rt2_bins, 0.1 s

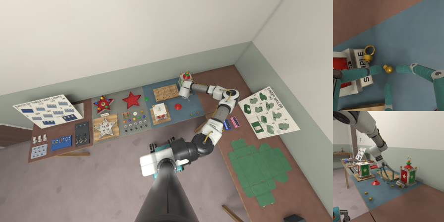R 553 -404 48, 29 -35 -89, -57 68 -46, 33, tips 0 -22 199, 20 12 200, -20 12 200. Base. Camera 38 -26 1142, 35 -10 -93, -28 -96 0

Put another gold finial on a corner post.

0 131 125 121 128 127 130 210 128 128 128 126 127 127 129 127 127 128 128 128
